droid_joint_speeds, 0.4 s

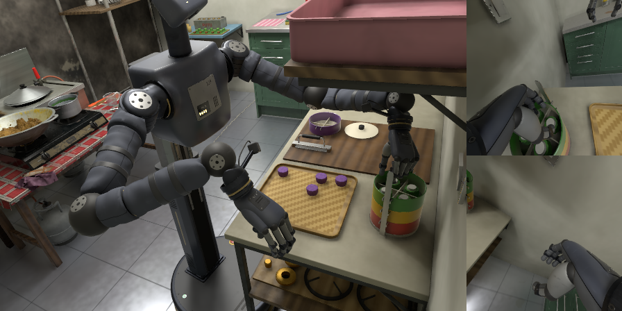R joints 54 62 -45 116 -126 81 -136, 539 -295 245, 0 0 -100, 100 0 0, 47, tips 15 16 124, 21 78 125, 4 79 125, -12 79 122, -28 81 109. L joints 60 18 -35 57 73 -78 -27, 665 112 182, -19 -21 -96, -64 77 -4, 24, tips 15 -20 124, 15 -74 125, 7 -44 74, -10 -40 66, -21 -39 60. Torso joints 779. Base. Camera 858 -731 833, -56 62 -55, 79 60 -14

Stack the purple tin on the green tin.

[0.00, 0.00, 0.00, 0.01, 0.00, 0.01, 0.01, 0.50, 0.000, 0.000, 0.000, 0.000, 0.000, 0.000, 0.000, 0.000, 0.000, 0.000, 0.000, 0.000, 0.000, 0.000, 0.000, -0.08, 0.23, 0.09, 0.39, 0.08, -0.17, 0.16, 0.75, 0.000, 0.000, 0.000, 0.000, 0.000, 0.000, 0.000, 0.000, 0.000, 0.000, 0.000, 0.000, 0.000, 0.000, 0.000, 0.000, 0.000, 0.000, 0.000]
